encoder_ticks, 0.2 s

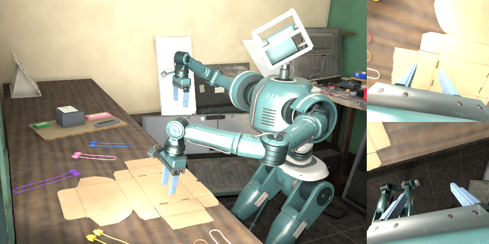R joints -45 85 73 122 102 -115 30, 293 -421 1014, 0 0 -100, 0 -100 0, 110. L joints 84 30 -80 74 -99 89 -136, 580 160 896, 11 -5 -99, 0 -100 5, 55. Torso joints 323. Base. Camera 1025 1261 1516, -39 -87 -31, -92 40 3
1537,3018,2875,3431,3212,738,2390,110,3009,2384,1138,2894,922,3060,506,55,323,0,0,2048

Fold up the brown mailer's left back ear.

1537,3019,2875,3431,3212,737,2390,110,3011,2315,1140,2700,913,3013,382,55,323,0,0,2048
